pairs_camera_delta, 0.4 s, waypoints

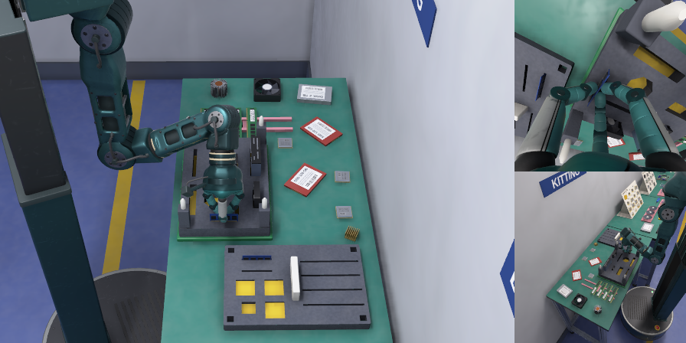R -80 98 1700, -1 71 71, 0 -71 71, 7, tips 0 -14 152, 9 5 153, -9 5 152. Base. Camera 1351, 1 -70 -71

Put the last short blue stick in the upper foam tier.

position x=+0 y=+0 z=+0 grip=-7 thumb thumb_x=+0 thumb_y=+5 thumb_z=-3 index index_x=-8 index_y=-5 index_z=-5 middle middle_x=+7 middle_y=-5 middle_z=-4 | base forward=+0 left=+0 turn_left=+0.0
